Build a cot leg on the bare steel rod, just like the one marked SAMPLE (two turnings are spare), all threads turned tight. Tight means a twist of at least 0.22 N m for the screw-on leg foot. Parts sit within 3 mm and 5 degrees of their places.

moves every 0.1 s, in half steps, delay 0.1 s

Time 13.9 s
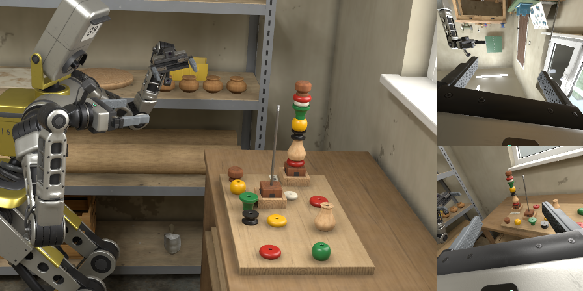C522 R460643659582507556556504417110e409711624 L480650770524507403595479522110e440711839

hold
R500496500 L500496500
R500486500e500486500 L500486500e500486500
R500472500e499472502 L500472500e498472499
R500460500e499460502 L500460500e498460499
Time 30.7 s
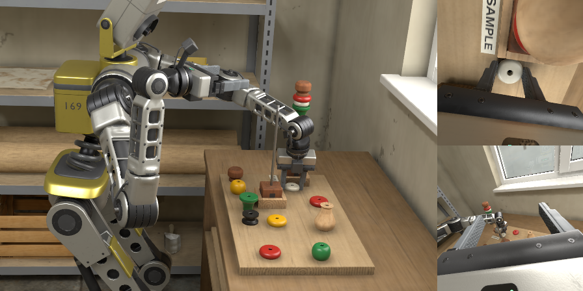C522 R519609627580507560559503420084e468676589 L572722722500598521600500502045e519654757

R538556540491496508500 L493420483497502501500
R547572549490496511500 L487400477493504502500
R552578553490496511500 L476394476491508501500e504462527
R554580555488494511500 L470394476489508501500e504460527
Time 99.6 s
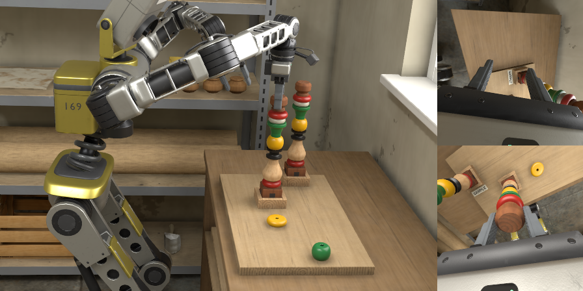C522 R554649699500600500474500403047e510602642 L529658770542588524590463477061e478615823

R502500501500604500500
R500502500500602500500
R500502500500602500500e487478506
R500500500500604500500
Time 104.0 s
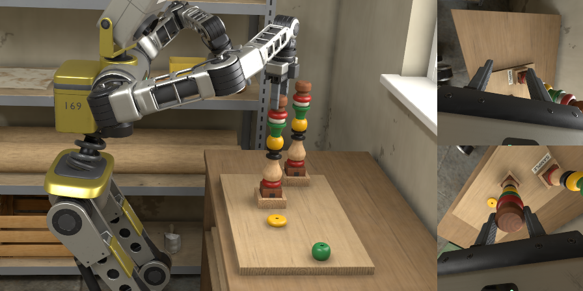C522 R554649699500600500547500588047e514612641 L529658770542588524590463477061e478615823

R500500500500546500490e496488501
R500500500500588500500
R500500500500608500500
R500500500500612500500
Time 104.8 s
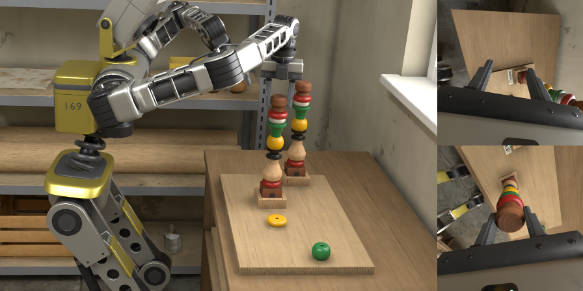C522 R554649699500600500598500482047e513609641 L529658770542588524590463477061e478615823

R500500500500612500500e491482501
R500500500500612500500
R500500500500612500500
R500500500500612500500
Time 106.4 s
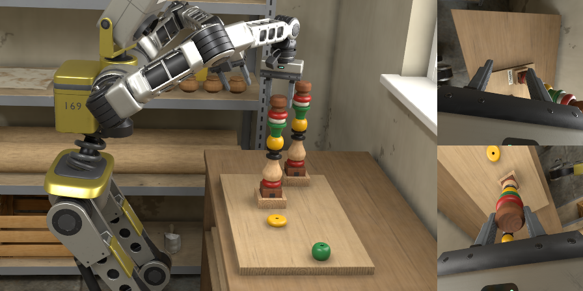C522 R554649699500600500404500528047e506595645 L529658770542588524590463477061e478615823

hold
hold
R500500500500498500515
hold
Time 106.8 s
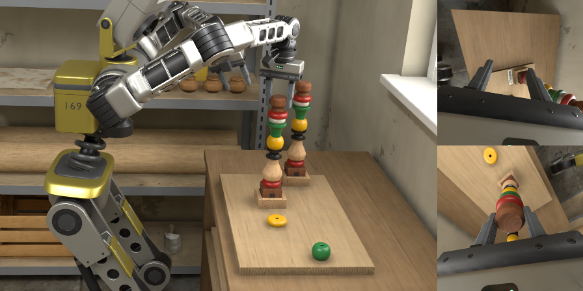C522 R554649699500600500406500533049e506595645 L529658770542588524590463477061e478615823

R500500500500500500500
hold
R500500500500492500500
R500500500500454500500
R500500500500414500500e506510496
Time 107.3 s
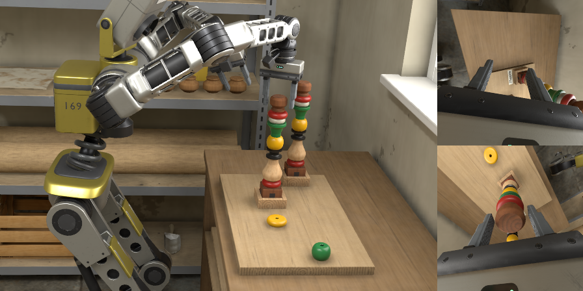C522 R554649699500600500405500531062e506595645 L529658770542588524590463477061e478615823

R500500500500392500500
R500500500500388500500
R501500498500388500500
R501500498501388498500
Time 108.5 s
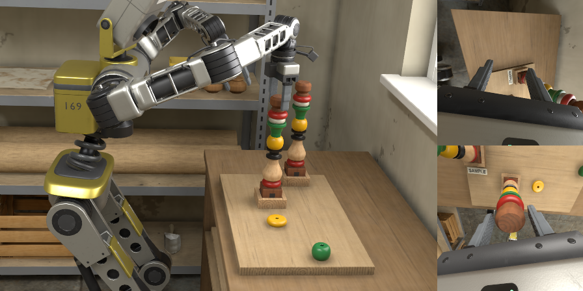C522 R554649699500600500548500412062e511605642 L529658770542588524590463477061e478615823

R502502501500388500500
R500502500500390500500
R500500500501390498500
R500500500500388500500
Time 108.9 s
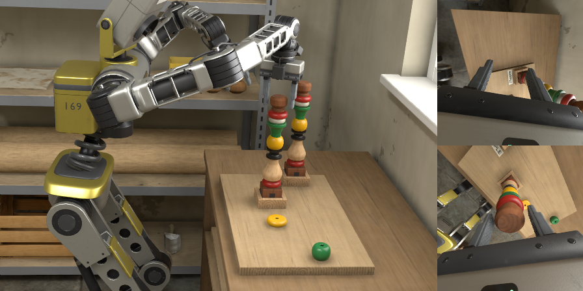C522 R554649699500600500597500475062e513608642 L529658770542588524590463477061e478615823

R500500500500388500500
R500500500500388500500
R500500500500388500500
R500500500500396500500e502504501
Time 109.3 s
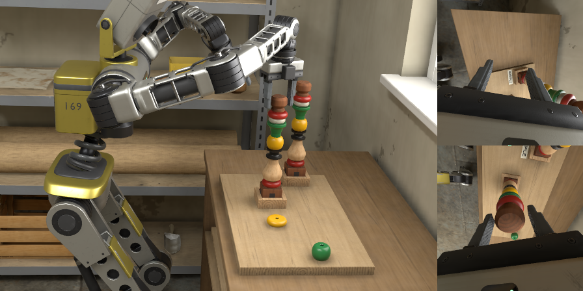C522 R554649699500600500584500555062e514611641 L529658770542588524590463477061e478615823

R500500500500434500500
R500500500500474500500
hold
R500500500500500500460
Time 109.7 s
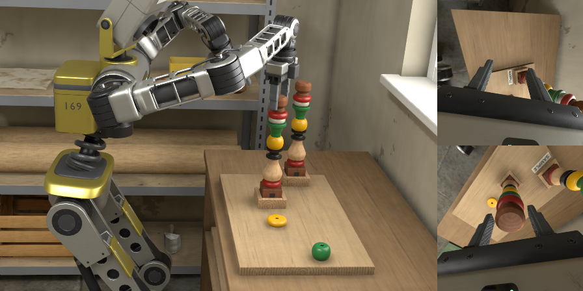C522 R554649699500600500547500588062e514612641 L529658770542588524590463477061e478615823

R500500500500502500460
R500500500500502500460
R500500500500500500490
R500500500500508500490
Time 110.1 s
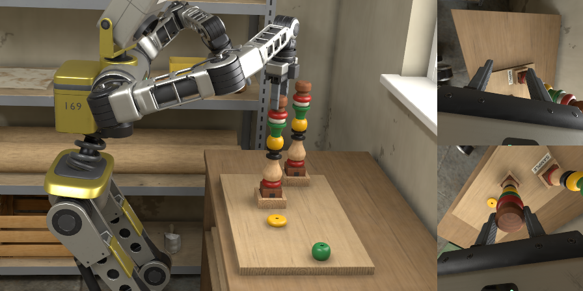C522 R554649699500600500547500588046e514612641 L529658770542588524590463477061e478615823

R500500500500546500490
R500500500500588500500
R500500500500608500500
R500500500500612500500
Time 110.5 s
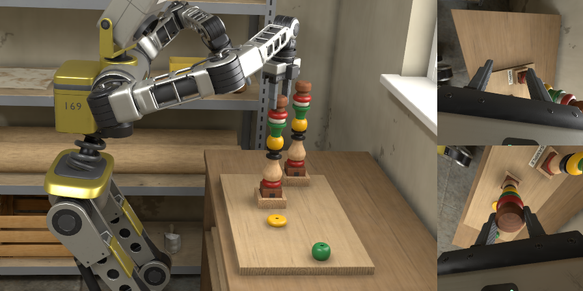C522 R554649699500600500573500568046e514611641 L529658770542588524590463477061e478615823

R500500500500612500500
R500500500500612500500
R500500500500612500500e493482502
R500500500500612500500
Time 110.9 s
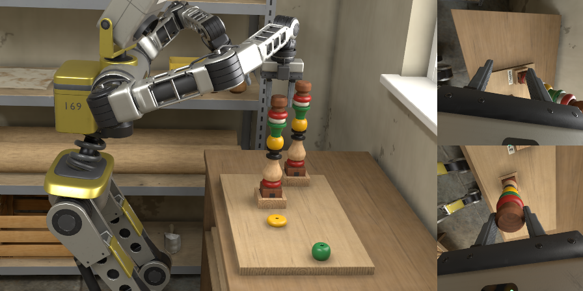C522 R554649699500600500600500493046e513609641 L529658770542588524590463477061e478615823

R500500500500612500500
R500500500500612500500
R500500500500612500500
R500500500500612500500
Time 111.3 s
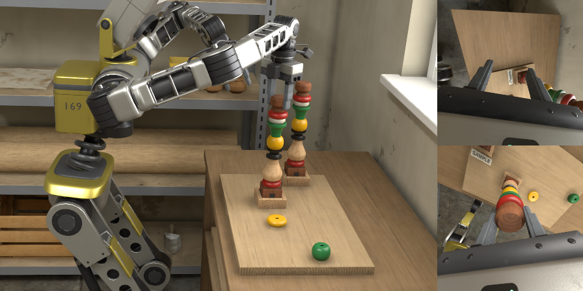C522 R554649699500600500562500422046e512606641 L529658770542588524590463477061e478615823

R500500500500612500500
R500500500500612500500e491480503
R500500500500612500500
R500500500500612500500
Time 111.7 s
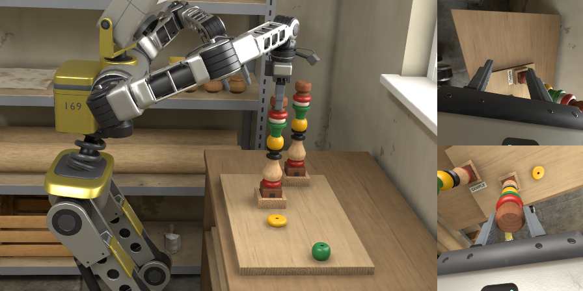C522 R554649699500600500484500401046e510603642 L529658770542588524590463477061e478615823

R502500501500612500500
R502500501500612500500
R500500500500612500500
R500500500500612500500
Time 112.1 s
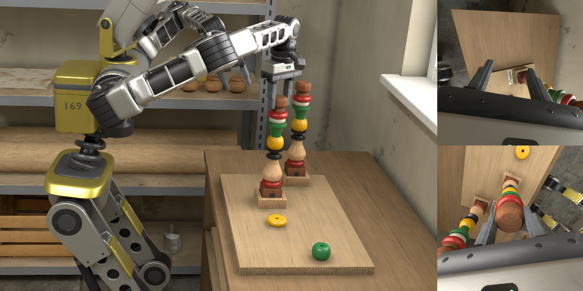C522 R554649699500600500417500445046e509599643 L529658770542588524590463477061e479615823

R500500500500612500500e484478510
R500500500500604500500
R501500498500566500500
R500500500500524500500
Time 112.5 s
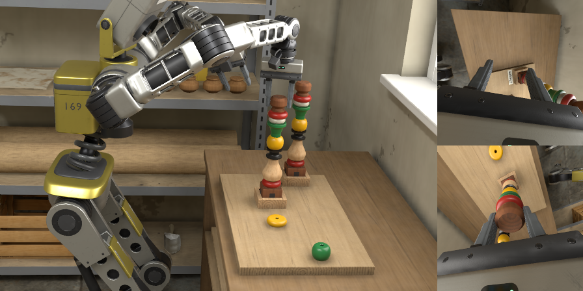C522 R554649699500600500402500522046e506595645 L529658770542588524590463477061e478615823

R500500500
hold
R500500500500500500516
hold
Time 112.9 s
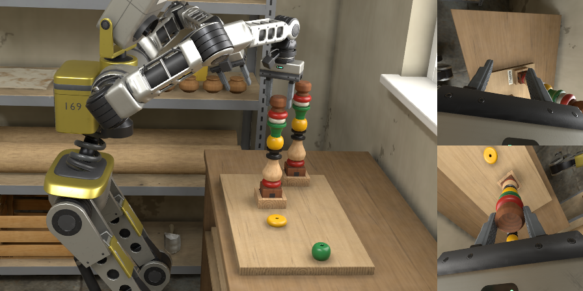C522 R554649699500600500405500533046e506595645 L529658770542588524590463477061e478615823

hold
hold
R500500500500492500500
R500500500500454500500
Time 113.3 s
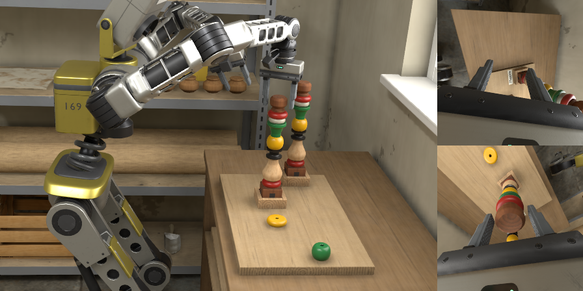C522 R554649699500600500405500533062e506595645 L529658770542588524590463477061e478615823

R501500498500412500500
R501500498500392500500
R500500500500390500500
R500500500500390500500
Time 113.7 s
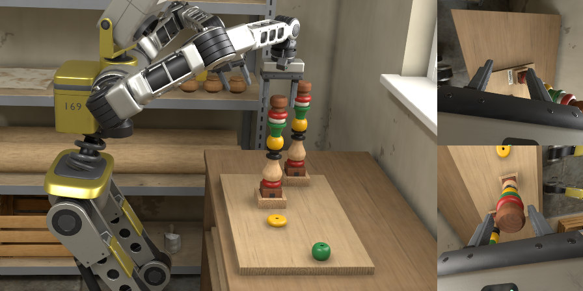C522 R554649699500600500402500480062e507598644 L529658770542588524590463477061e478615823

R500500500501388498500
R500500500500388500500
R500500500500388500500
R500502500500388500500
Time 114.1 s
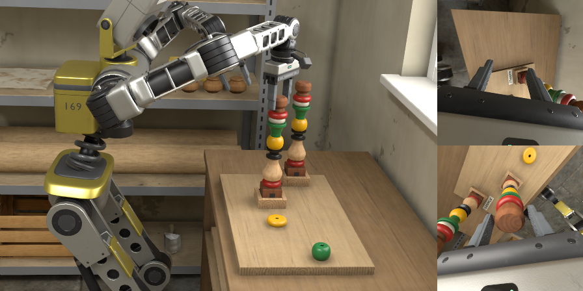C522 R554649699500600500448500414062e510602642 L529658770542588524590463477061e478615823

R500502500500388500500
R500500500500390500500e504508499
R500500500500390500500
R500500500501388498500
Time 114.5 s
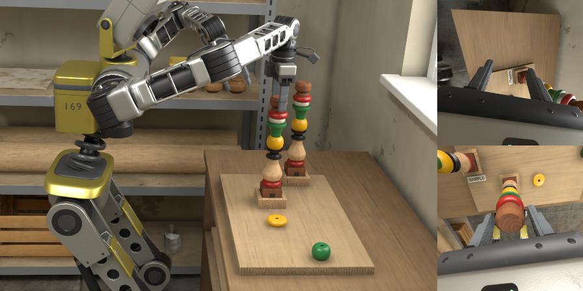C522 R554649699500600500528500404062e511605642 L529658770542588524590463477061e478615823

R500500500500388500500
R500500500500388500500
R499500502500388500500
R500500500500388500500
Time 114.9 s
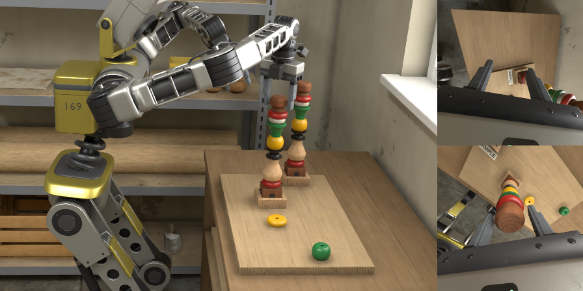C522 R554649699500600500590500456062e513608641 L529658770542588524590463477061e478615823

R500500500500388500500
R500500500500390500500
R500500500500390500500
R500500500500388500500
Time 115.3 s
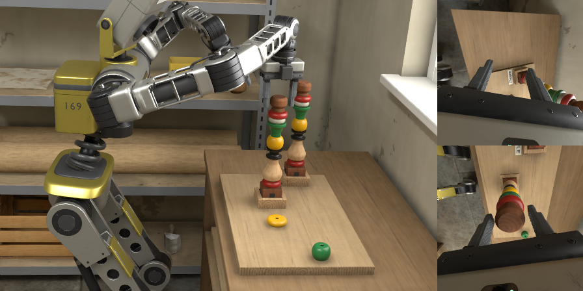C522 R554649699500600500593500536062e514611641 L529658770542588524590463477061e478615823

R500500500500396500500
R500502500500434500500
R500500500500476500500
R500500500500496500500
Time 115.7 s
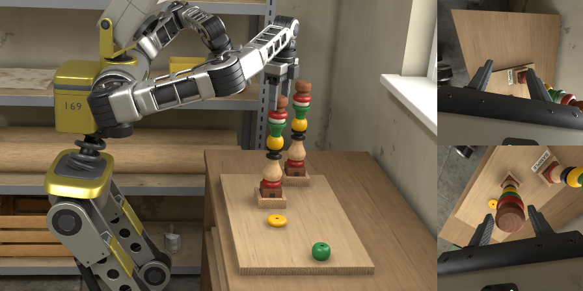C522 R554649699500600500549500587062e515613641 L529658770542588524590463477061e478615823

R500500500500500500460
R500500500500500500460
R500500500500500500460
R500500500500500500490
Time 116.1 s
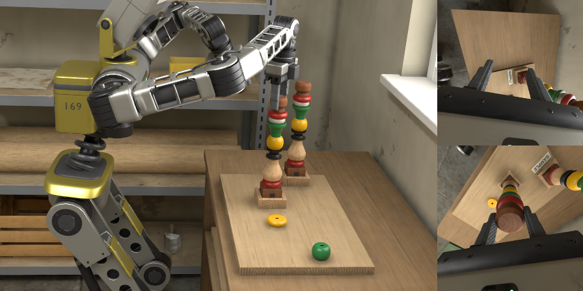C522 R554649699500600500548500588047e515613641 L529658770542588524590463477061e478615823

R500500500500508500490
R500500500500546500490e496488501
R500500500500588500500
R500500500500608500500
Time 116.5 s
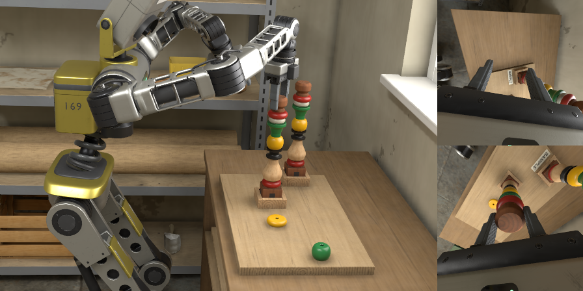C522 R554649699500600500559500581047e514612641 L529658770542588524590463477061e478615823

R500500500500612500500
R500500500500612500500
R500500500500612500500
R500500500500612500500
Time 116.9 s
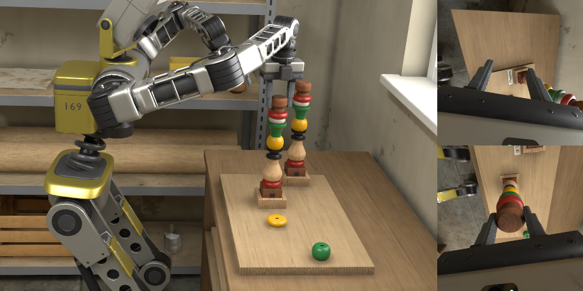C522 R554649699500600500599500512047e513610641 L529658770542588524590463477061e478615823

R500500500500612500500
R500500500500612500500e493482502
R500500500500612500500
R500500500500612500500
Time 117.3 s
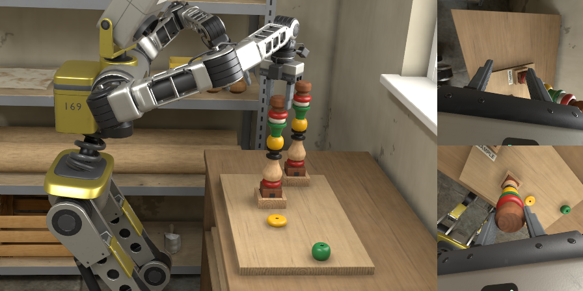C522 R554649699500600500576500435047e512607641 L529658770542588524590463477061e478615823

R500500500500612500500
R500500500500612500500
R500500500500612500500
R500500500500612500500
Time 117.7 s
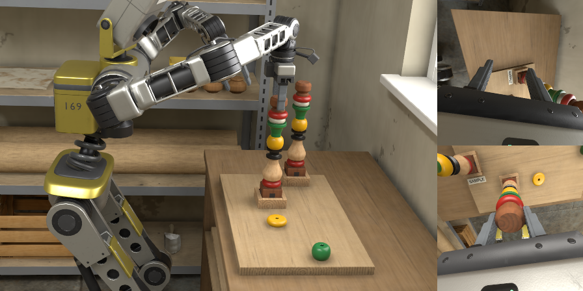C522 R554649699500600500504500400047e511604642 L529658770542588524590463477061e478615823

R502500501500612500500e490480505
R502500501500612500500
R500500500500612500500
R500500500500612500500
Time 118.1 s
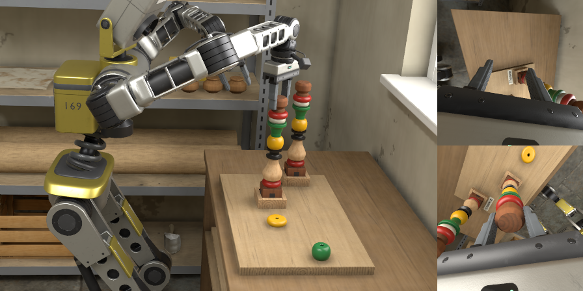C522 R554650699500600500429500429047e509600643 L529658770542588524590463477061e478615823

R500500500500612500500
R500500500500612500500
R501500498500604500500
R501500498500566500500
